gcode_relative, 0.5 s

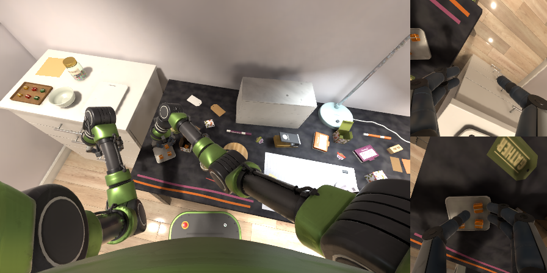R 496 198 43, 0 0 -100, 48 -88 0, 29, tips 0 -24 145, 12 23 146, -12 23 147. L 427 420 130, 1 0 -100, -31 95 -1, 65, tips 0 42 142, 12 -41 142, -12 -41 143. Base. Head 0 62. Camera 98 2 874, 47 0 -88, 0 -100 0

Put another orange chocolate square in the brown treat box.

T1 G91 G1 X0.2 Y-0.1 Z-13.9 A0.4 B0.0 C-0.3 S15.5
T1 M100 (thumb) 0.0 7.5 0.1
T1 M100 (index) 0.0 -5.7 0.1
T1 M100 (middle) 0.0 -8.9 -0.1
T2 G91 G1 X0.0 Y0.0 Z0.0 A0.0 B0.0 C0.0 S65.4
